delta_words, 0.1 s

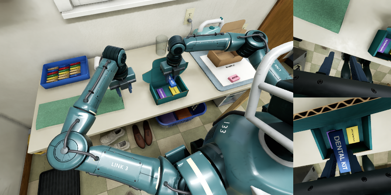R 115 551 470, 1 100 0, 94 -1 33, 29. L -112 505 358, 0 100 1, 92 -1 40, 40. Base. Camera 705, -2 84 54, 100 2 0

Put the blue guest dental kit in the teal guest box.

R left 27 down 39 near 9 tipaway 0 close 5 L right 0 B500500500
